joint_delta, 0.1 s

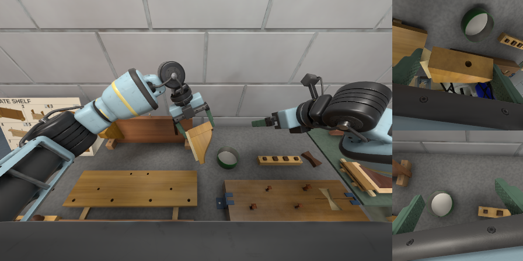R joints 63 57 -32 134 -124 88 39, 474 -255 1097, 65 18 -74, 29 -96 2, 110. L joints 93 17 -67 85 -87 91 77, 479 -9 1047, -16 -39 -91, 22 -91 35, 99. Torso joints 478. Base. Head 0 47. Camera 143 0 1399, 68 0 -73, 0 -100 0

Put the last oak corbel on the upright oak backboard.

R474539534477472468523500 L495527512531490484414483 B500500500
